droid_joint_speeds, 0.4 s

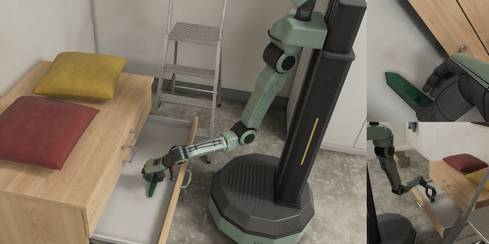R joints -34 10 79 -33 -66 35, 576 220 372, 1 -25 -97, 100 3 1, 33, tips 20 30 148, 27 82 150, 5 82 150, -16 82 145. Torso joints 318. Camera 249 1474 1756, 12 -78 -61, -98 -20 5

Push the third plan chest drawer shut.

[-0.10, -0.20, 0.69, 0.06, -0.34, -0.10, 0.47, 0.000, -0.027, 0.000, 0.003, 0.026, 0.000, 0.000, 0.026, 0.000, 0.000, 0.027, 0.000, 0.000]
